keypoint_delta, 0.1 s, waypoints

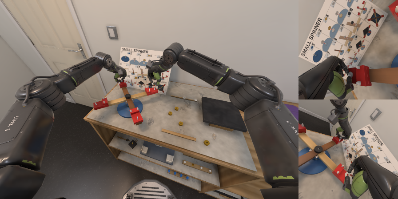R 26 340 486, 1 100 -2, -56 2 83, 4, tips 18 33 106, 18 59 108, 7 43 68, -10 41 61, -21 40 55. L -207 402 617, -22 97 14, -58 -2 -82, 3, tips 18 -33 107, 18 -59 108, 6 -43 69, -10 -41 61, -22 -40 55. Base. Head 3 44. Camera 519, 0 69 72, 100 0 0

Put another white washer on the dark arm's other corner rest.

R472502455516498498509500479t499502499i500498499m500500501r500499500l500500500 L499483499498501494507501507t499506500i500493500m500500501r500501501l500500501 B500500501 E504500
